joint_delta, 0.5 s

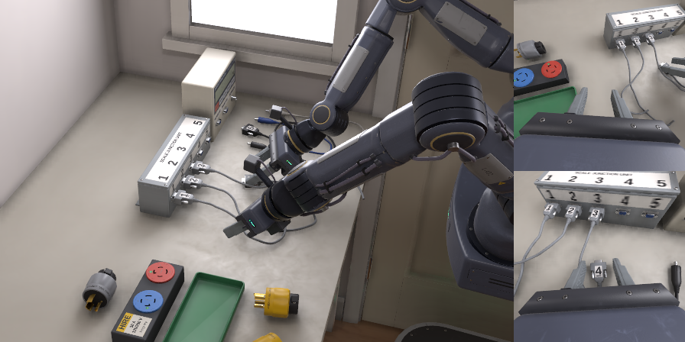R joints -8 67 11 92 33 -28 123, 624 23 30, 69 27 -67, 36 -93 0, 50. L joints 35 33 20 110 44 0 89, 553 294 117, 64 -20 -74, -29 -96 0, 44. Torso joints 534. Camera 185 1308 1058, 25 -76 -60, -94 -33 3

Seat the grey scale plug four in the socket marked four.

R507519506493486490505467
